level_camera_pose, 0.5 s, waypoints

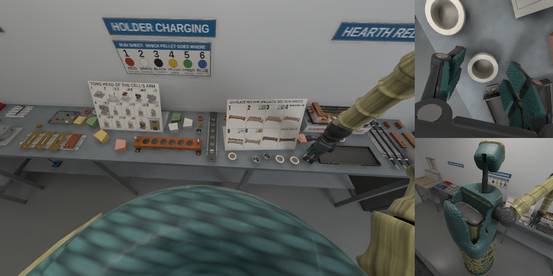R 572 741 416, 0 100 -1, 62 1 78, 62. Base. Camera 1638, 0 81 59, 100 0 0
R643685354500600499562501578062 B500500500

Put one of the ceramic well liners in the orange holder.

R643689354500600499562501578062
